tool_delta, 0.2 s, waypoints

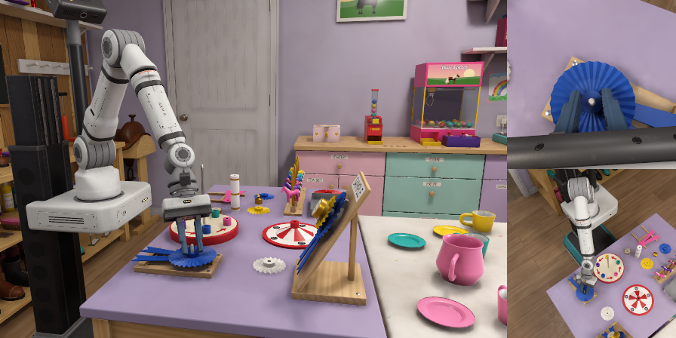R -146 367 809, 19 84 -51, -94 0 -34, 25. Camera 415, 0 22 98, 100 1 0

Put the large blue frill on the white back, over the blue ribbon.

R500500500501501500514
